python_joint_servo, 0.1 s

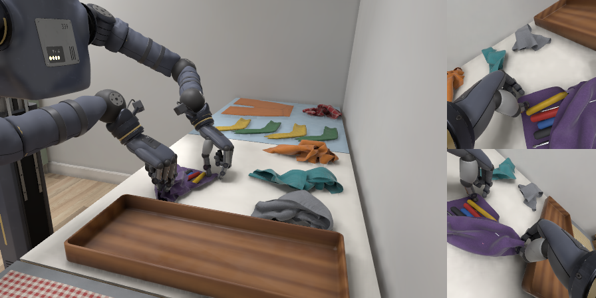R joints 44 42 -73 124 19 -81 74, 455 -101 43, 2 5 -100, 100 7 2, 0, tips 16 41 123, 16 56 125, 7 45 63, -10 43 56, -22 42 51. L joints 56 39 -82 105 30 -56 76, 533 70 17, -2 -24 -97, -99 10 0, 9, tips 15 -30 125, 15 -63 126, 6 -43 74, -10 -40 66, -22 -39 59. Torso joints 658. Base. Camera 781 -744 401, -25 91 -34, 96 28 4
right.servo_j([0.771, 0.727, -1.269, 2.166, 0.327, -1.409, 1.285])
right.gripper.move(0.000)
right.move_thumb(0.016, 0.041, 0.123)
right.move_index(0.016, 0.056, 0.125)
right.move_middle(0.007, 0.045, 0.063)
right.move_ring(-0.010, 0.043, 0.056)
right.move_little(-0.022, 0.042, 0.051)
left.servo_j([0.970, 0.672, -1.433, 1.828, 0.520, -0.985, 1.323])
left.gripper.move(0.009)
left.move_thumb(0.015, -0.030, 0.125)
left.move_index(0.015, -0.063, 0.126)
left.move_middle(0.006, -0.043, 0.074)
left.move_ring(-0.010, -0.040, 0.066)
left.move_little(-0.022, -0.039, 0.059)
torso.move(0.658)
base.move(0.000, 0.000, 0.000)

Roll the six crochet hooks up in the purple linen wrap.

right.servo_j([0.771, 0.726, -1.269, 2.165, 0.327, -1.408, 1.284])
right.move_thumb(0.016, 0.051, 0.119)
right.move_index(0.018, 0.045, 0.120)
right.move_ring(-0.010, 0.042, 0.056)
right.move_little(-0.022, 0.041, 0.051)
left.servo_j([0.970, 0.671, -1.440, 1.823, 0.513, -0.979, 1.329])
left.gripper.move(0.006)
left.move_thumb(0.015, -0.032, 0.125)
left.move_index(0.015, -0.062, 0.126)
left.move_little(-0.021, -0.039, 0.060)
